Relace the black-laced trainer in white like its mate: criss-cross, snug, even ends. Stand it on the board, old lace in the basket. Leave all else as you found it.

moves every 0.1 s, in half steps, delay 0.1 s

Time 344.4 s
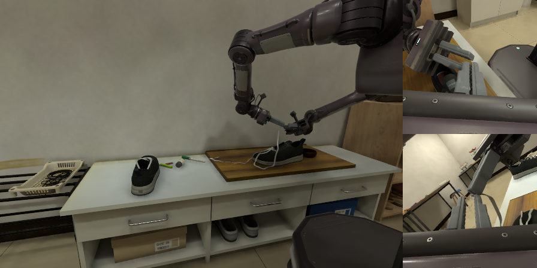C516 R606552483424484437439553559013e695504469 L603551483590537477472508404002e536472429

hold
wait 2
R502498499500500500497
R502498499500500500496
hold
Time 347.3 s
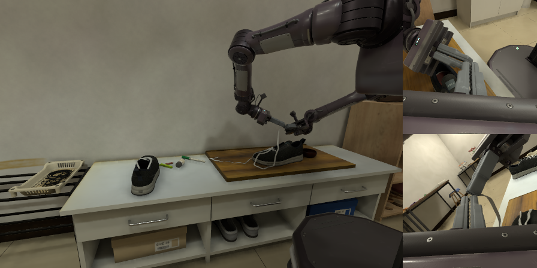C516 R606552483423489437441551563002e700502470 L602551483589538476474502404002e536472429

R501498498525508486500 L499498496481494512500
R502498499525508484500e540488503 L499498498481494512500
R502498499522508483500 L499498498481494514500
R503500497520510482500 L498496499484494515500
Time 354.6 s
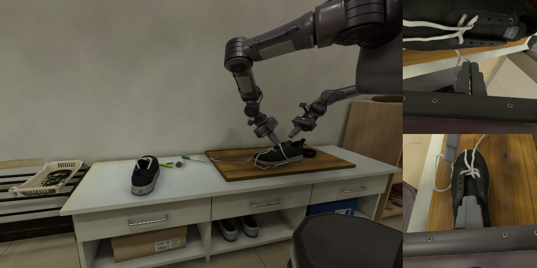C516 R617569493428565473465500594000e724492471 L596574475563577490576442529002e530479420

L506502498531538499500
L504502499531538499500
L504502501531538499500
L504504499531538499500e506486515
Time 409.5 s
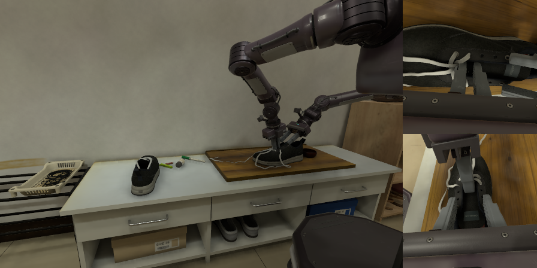C516 R609576490428563473465500594040e716502468 L599584487529594518588466533010e535483424

hold
L501502498
hold
hold
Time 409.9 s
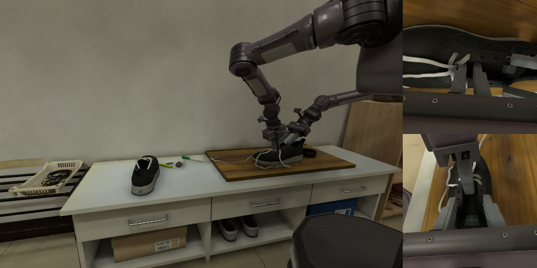C516 R609576490428563473465500594040e716502468 L599585487529594519588466533010e535483424

hold
L501500498500500500495
L501500498500500500495
L501500498500500500495
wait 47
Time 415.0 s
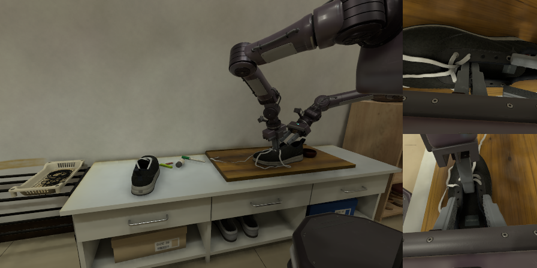C516 R609576490428563473465500594040e716502468 L599585486529594519588466533002e535483424

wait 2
L499496498507498502500
L499494498516494506500
L498492499521492508500
L496492499521492508500
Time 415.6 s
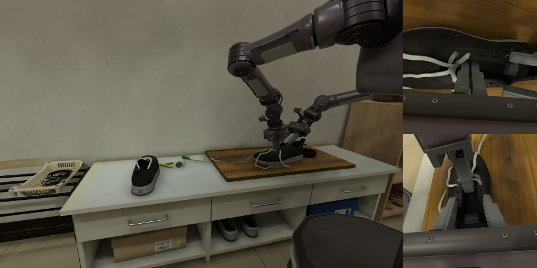C516 R609576490428563473465500594041e716502468 L599584486525592529588466532002e533484421

L496490501521492506500
L497490503521492506500
L497494505521492508500
L495496506521492508500
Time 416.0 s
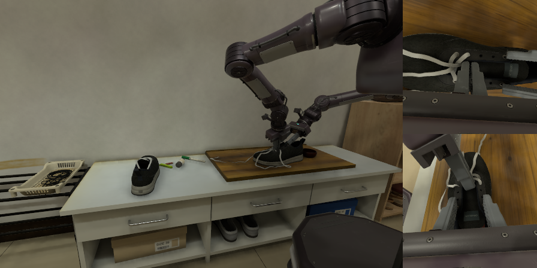C516 R609576490428563473465500594041e716502468 L598582487517588545588466532002e530485417

L497496505514494504500
hold
hold
hold
L497490503505498503500
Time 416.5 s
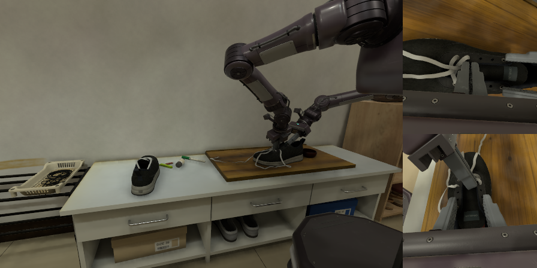C516 R609576490428563473465500594041e716502468 L597582488514585551588466533002e530485416

L492482507507494502500
L478478509503480495500
L462474511497464488500e491490492
L455474511491456484500
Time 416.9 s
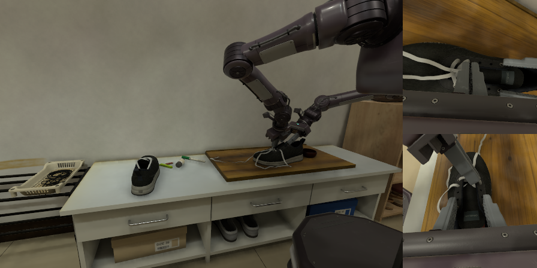C516 R609576490428563473465500594041e716502468 L594578489510584554583463542002e528484414

L454472505492454486500
L446468495502452493500
L437464485511452501500
L433462478516450506500
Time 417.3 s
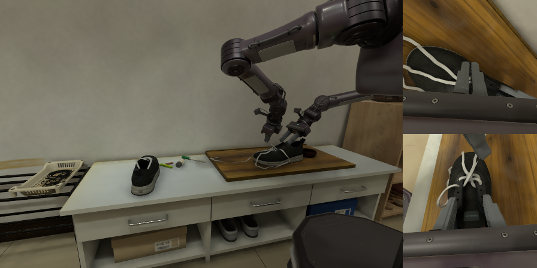C516 R609576490428563473465500594041e716502468 L582572489498584554560458568002e525483409

L434460474519450507500
L433460472519452507500
L431458472517458508500
L426456469510472505500e482480459
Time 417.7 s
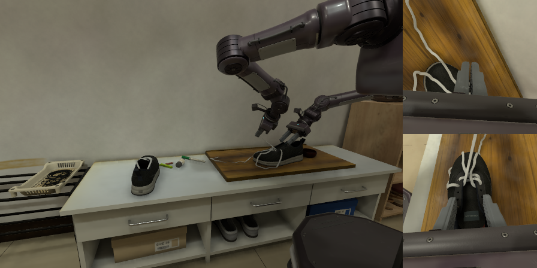C516 R609576490428564473465500594041e716502468 L567563484473576560534450579002e521482401

L421450471506484505500
L419448474503490503500
L419450474501492504500
L419450474501494504500
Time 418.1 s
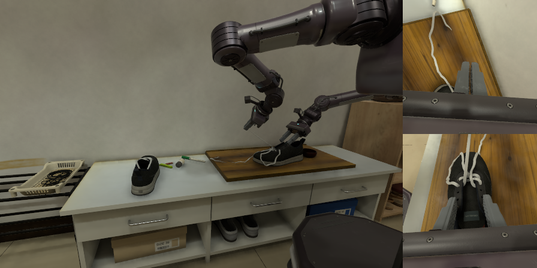C516 R609576490428564473465500594041e716502468 L549552478464572559525447581002e516474386

L419450474503492503500
L419448474503492503500
L419448474503492503500
L419448474503492503500
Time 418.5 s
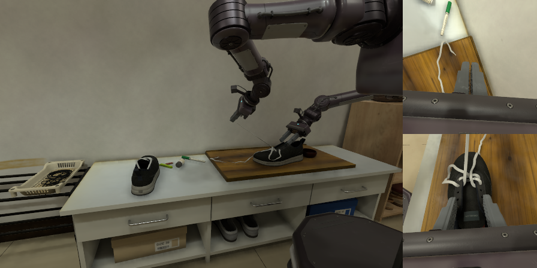C516 R609576490428564473465500594041e716502468 L531541472459570558522446581002e516467369

L419448474503492503500
L419448472504492505500
L421448473504492505500
L429454477503492503500
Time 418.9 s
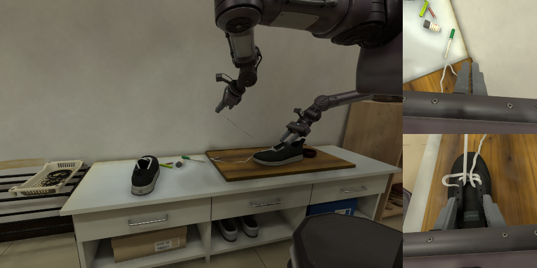C516 R609576490428564473465500594041e716502468 L513530466453568557519445581002e519462355

L438460481501494502500
L452468485e508504477
L466476491e504504486
L484486496
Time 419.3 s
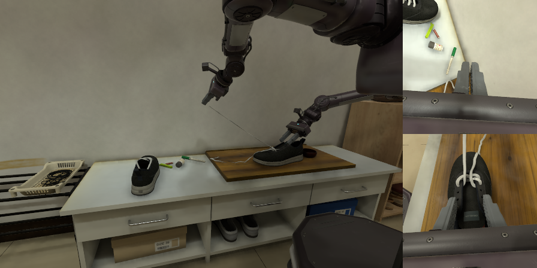C516 R609576490428564473465500594041e716502468 L500522462451567556517444581002e521462349

hold
L502498499
hold
hold
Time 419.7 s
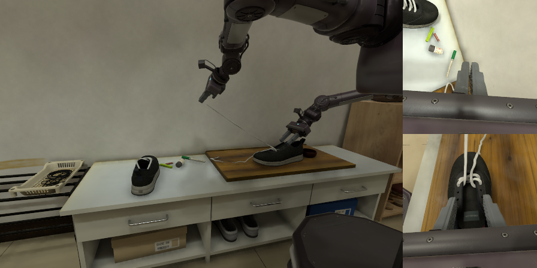C516 R609576490428564473465500594041e716502468 L499522462451567556517444581002e521461349

hold
hold
hold
hold
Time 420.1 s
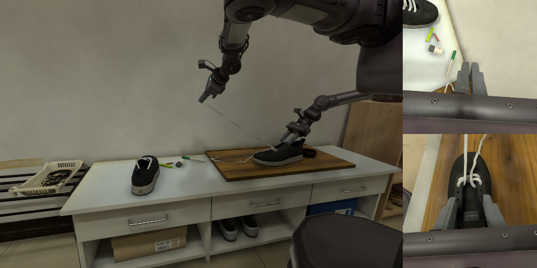C516 R609576490428564473465500594041e716502468 L499522462451567556517444581002e521461349

hold
hold
hold
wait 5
L495492491500498500500
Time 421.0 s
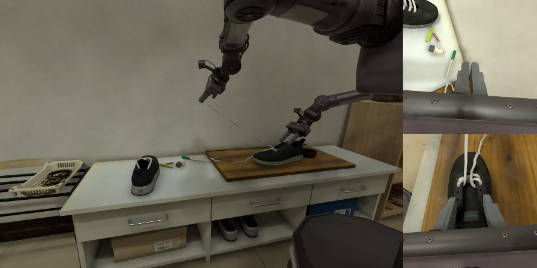C516 R609576490428564473465500594041e716502468 L499522462451567556517444581002e521461349

L491488484
L494490487
L496494495501498502500
hold
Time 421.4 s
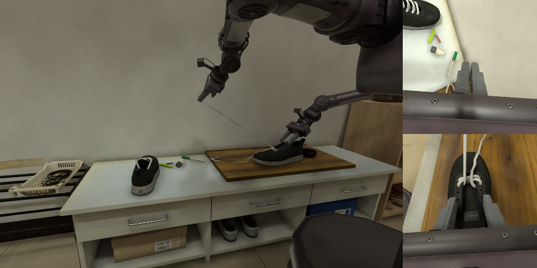C516 R609576490428564473465500594041e716502468 L498520460451567555516444582002e522461347

L500498500
hold
L498496499
hold
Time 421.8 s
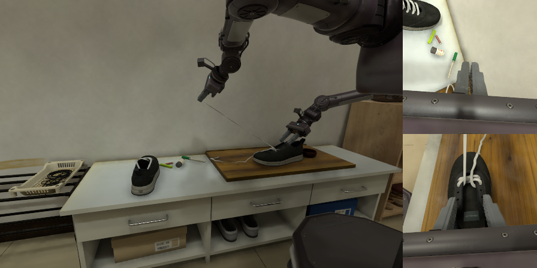C516 R609576490428564473465500594041e716502468 L497520460450567555516444582002e522461347

hold
L498528465503494489500
L499560434506490477500
L502572422507488475500
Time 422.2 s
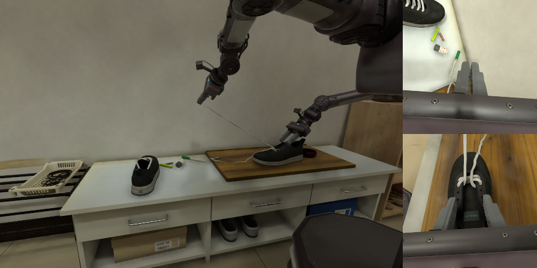C516 R609576490428564473465500594041e716502468 L497527453454570555507442581002e525459341

L505574426507488473500
L508574427507490473500e528490461
L506572427507490475500e527494465
L508570435507490475500e520496475
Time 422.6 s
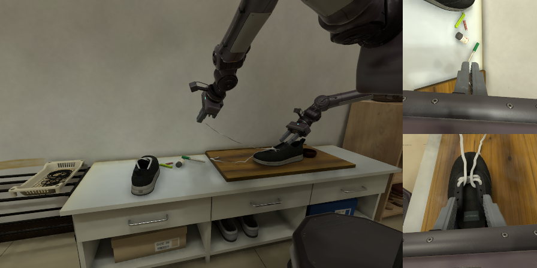C516 R609576490428564473465500594041e716502468 L498543437464575555488438578002e532456331

R505502503 L514568448504496478500
R507488502 L526558476492520494500
R512472505501498498490 L538550501482542509500
R532464511500498500460 L548546521480554516500
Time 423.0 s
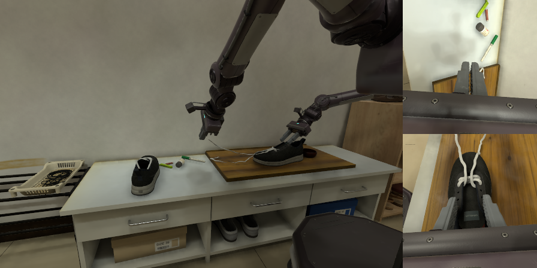C516 R610573491428564473465500594040e717501469 L503557431476580555496443582002e530456333

R551470518500498500500 L550544527478556519500
R539484512 L550542527478554519500
R513492502 L550544527478554519500
L548546528478554519500
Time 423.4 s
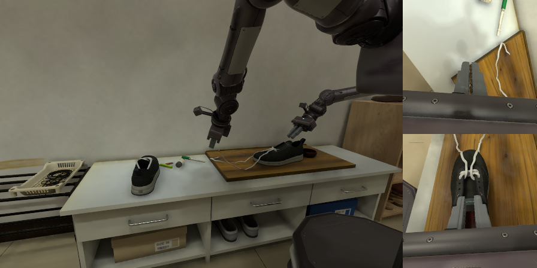C516 R617569493429564472464500593000e723498469 L513568437486586549539459583002e523459345

L549546525478554517500
L542536521483546513500
L522516510492524507500
R502498499 L504500501499506502500
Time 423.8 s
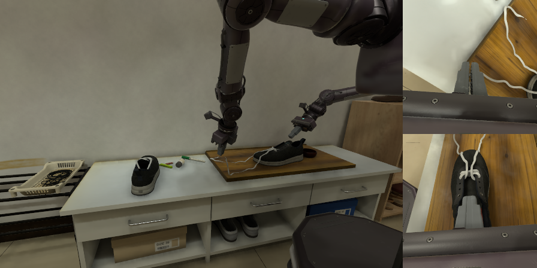C516 R617569493429564472464500593000e723498469 L521575442492591542567474570002e519463355

hold
hold
hold
hold
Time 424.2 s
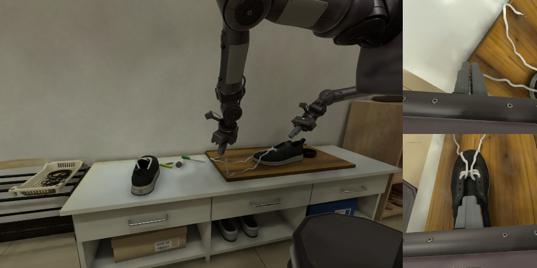C516 R617569494429564472464500593000e723497469 L521575442492590542567474570002e519463355

L514512506493516506500
L527526515487532512500
L538536524484544515500
L543542525480550516500
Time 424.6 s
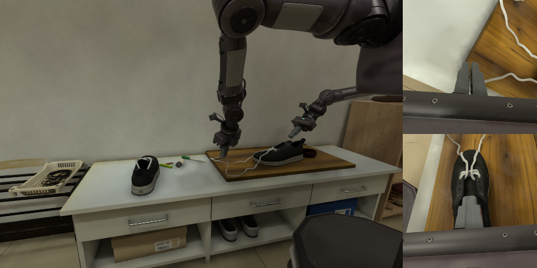C516 R617569494429565472464500593000e723497469 L526581445493593536582484555002e517467363

L543546525478554517500
L535546527480552516500
L521548529488532510500
L508548533
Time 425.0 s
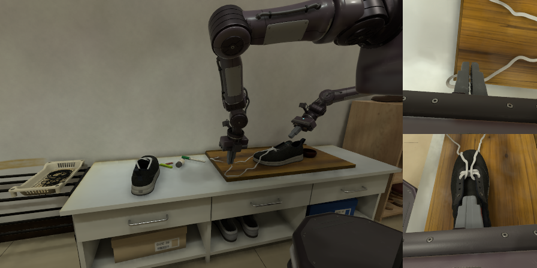C516 R617569494429564472464500593000e723497469 L533592451494597525597500525002e516476379

L498546536501500502500
L493540540
L488522545e511516551
L487506550e511512545
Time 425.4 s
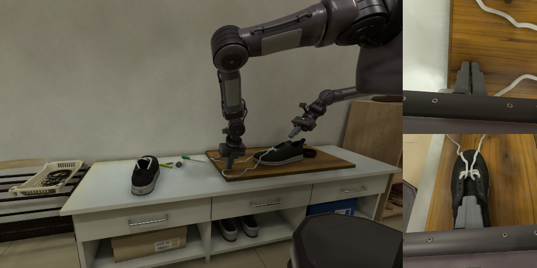C516 R617569494429565472464500593000e723498469 L532600460493597525597500525002e518481390

L487496554e512512540
L489498547500500500510
L494496531
hold
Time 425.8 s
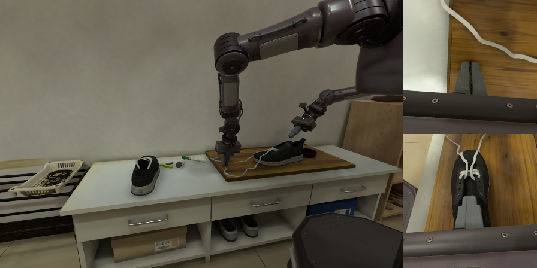C516 R617569494429565472464500593000e723497469 L530600470494597525597500525002e521483397

hold
L499498498
hold
hold
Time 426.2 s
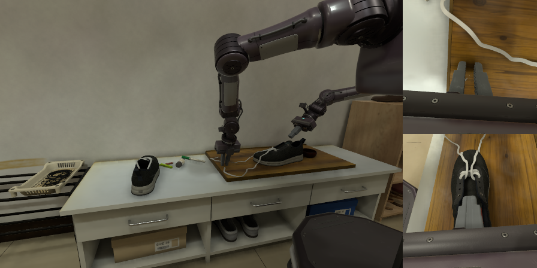C516 R617569494429564472464500593000e723497469 L529600470493597525597500525012e521483397

hold
L499474504504504501500
L496450514508512500503
L492454529516524499500
L490472543523536500500
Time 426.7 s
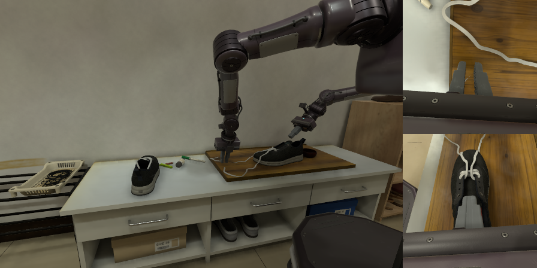C516 R617569493429564472464500593000e723497469 L528594472495595530598499518012e519480393

L486482546527540500500
L485482548529540500500
L488484545529540500500
L490482543527538500500
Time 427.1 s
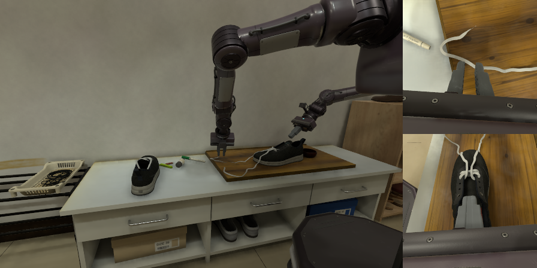C516 R617569494429564472464500593000e723497469 L525590483508587548599498488015e518480391

L495488526517524501500
L498494509
hold
L501496498500500500500
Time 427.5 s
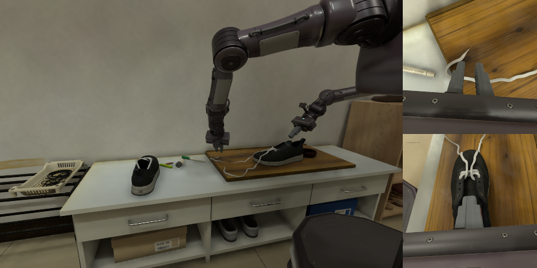C516 R617569494429564472464500593000e723497469 L524588488515582555596500473015e519481392

L502500501500504500500
L501510510505520496500
L499522519510540493500
L496526522512548492500
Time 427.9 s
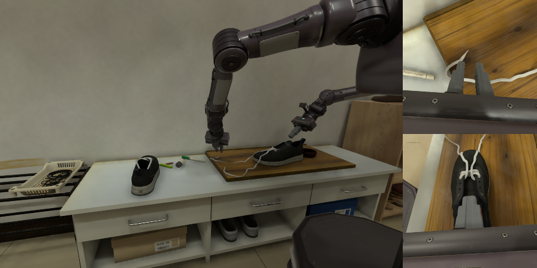C516 R617569493429564472464500593000e723497469 L524590489523580555593499463015e521484396

L498524521512548492500
L499520517510540493500
L499516511508534493500
L497512511509530495500
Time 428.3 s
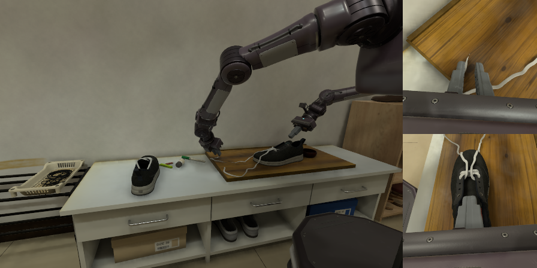C516 R617569494429565472464500593000e723497469 L523596494546573550575499434015e530493410

L498516509506520498500
L501518502502510499497
L501510498500504500496
hold
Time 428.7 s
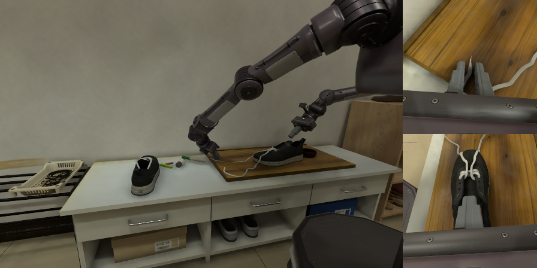C516 R617569494429565472464500593000e723497469 L523600496554571546565500424015e545506419

hold
L503500495500498500497
hold
L503500495498498501497
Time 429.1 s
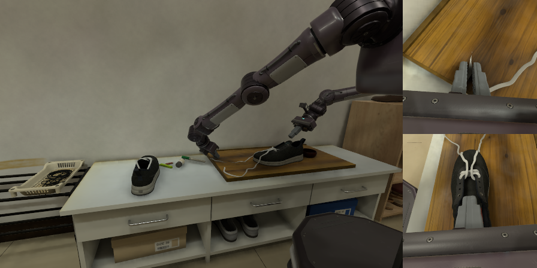C516 R617569493429564472464500593000e723497469 L523600496554570546565500424008e545506419

hold
hold
hold
hold
L503500495500500500497
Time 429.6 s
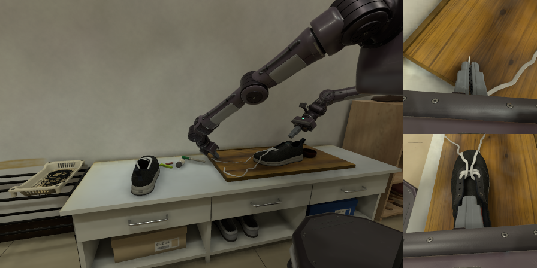C516 R617569493429564472464500593000e723497469 L523600496554570546565500424002e545506419

hold
hold
hold
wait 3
R502498499 L501486498
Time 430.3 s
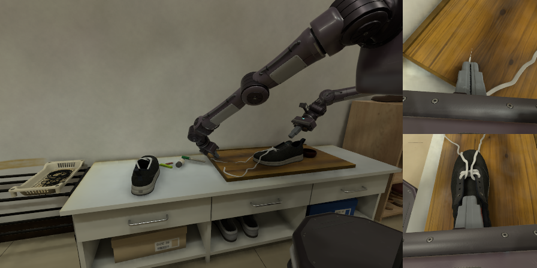C516 R617569494429564472464500593000e723497469 L523600496554570546565500424000e545507419

L501470498
R502498499 L499456496
L510454497498498501500
L528452504494494500500
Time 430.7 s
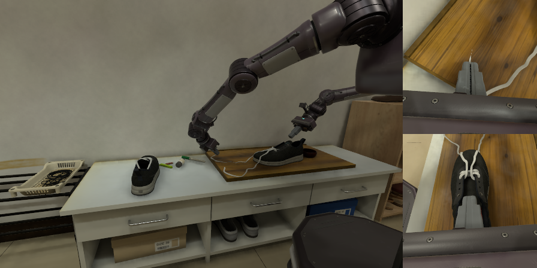C516 R617569494429564472464500593000e723497469 L524592496554571546565499424000e531493413

L553452510489490499500
L577460513484486496500
L594468514482484495500e487478491
L599470517479482494500
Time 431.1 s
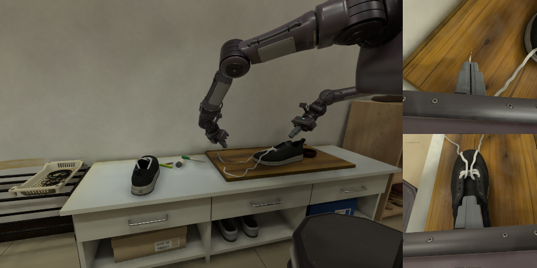C516 R617569494429564472464500593000e723497469 L539584499551574544573490432000e525483409

L599470517479482494500
L597470519480482495500
L597470517480482495500
L595470510480484495500
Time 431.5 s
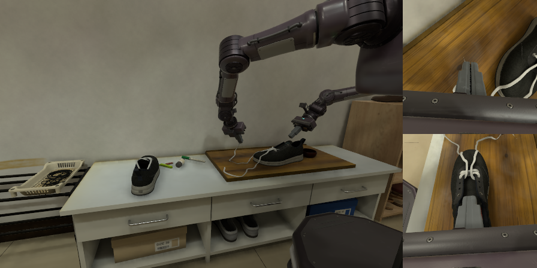C516 R617569494429564472464500593000e723497469 L560578503548579538581477446000e525481411

L590470501477480494500
L578470483471472492500
L568472463464466490500
L560470447459462487500
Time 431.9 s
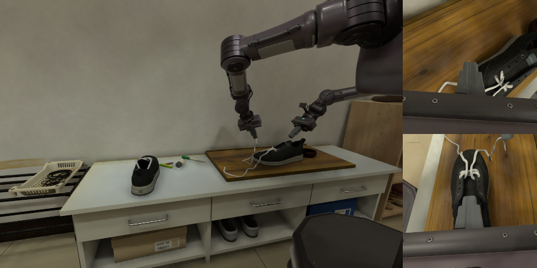C516 R617569494429564472464500593000e723497469 L578572499546584530588463470000e526480413

L557472438457460488500
L557476431455460488500
L558482429455462488500e501498502
L562488426457462488500
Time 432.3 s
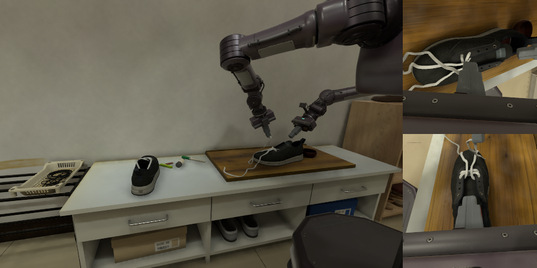C516 R617569494429564472464500593000e723498469 L591567485547587515587451512000e525479412

R502498499 L558496435464468490500
L544510458473478493500
L529522485484486496500
L516530506493494498500
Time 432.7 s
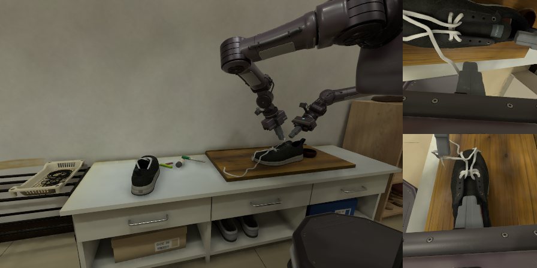C516 R618569494429564472464500593000e723498469 L600569475549587506579452538000e527483413

L510528512
L504514507
hold
hold
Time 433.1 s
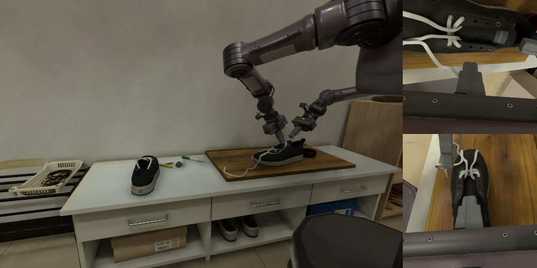C516 R617569494429564472464500593000e723498469 L602572477550586505579452539000e529485415

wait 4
L499498498
hold
hold
L498478501
L493462504
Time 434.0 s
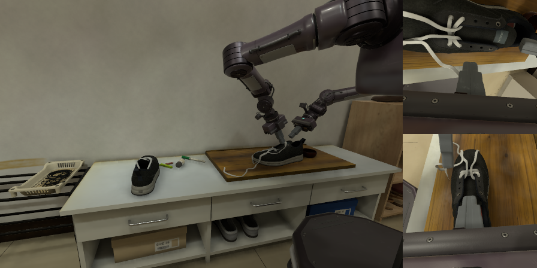C516 R617569494429564472464500593000e723498469 L601571477550586505579452538000e528484415

L473468516
L452484529
L440494536
L433500534
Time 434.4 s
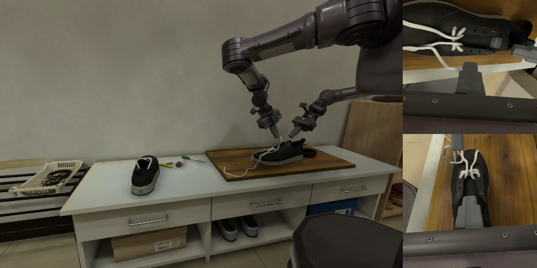C516 R618569494429564472464500593000e723498469 L592566483550586505579452539000e528481415

L428500525503500503500
L423498516508502506500
L418498505511504509500
L415500494512504511500
